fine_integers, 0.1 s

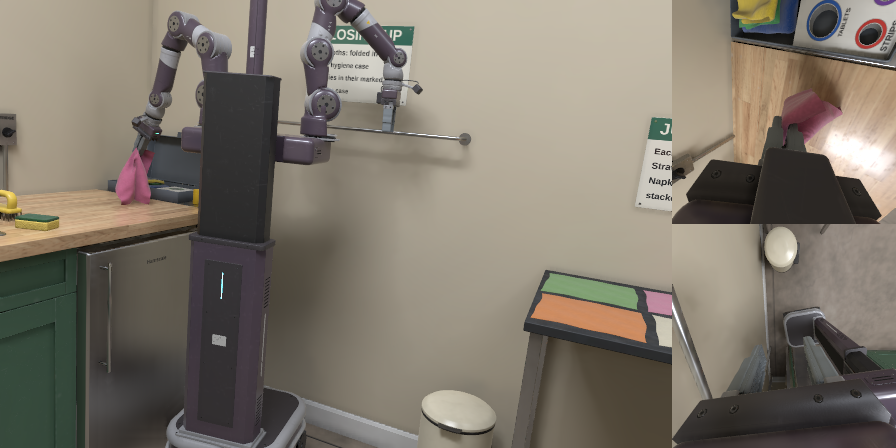R 170 -388 1273, 0 0 -100, -100 -1 0, 54. L 162 548 1105, 9 45 -89, -17 -87 -46, 9. Base. Camera -1648 -688 1270, 96 24 -18, 25 -96 9
17049,-38753,127333,22272,-22120,3,5350,16242,54846,110540,-26572,2555,-617,865,0,0,0

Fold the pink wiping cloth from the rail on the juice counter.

17008,-38778,127319,22280,-22127,-30,5350,14011,54946,110546,-26608,2208,-532,444,872,134,-177
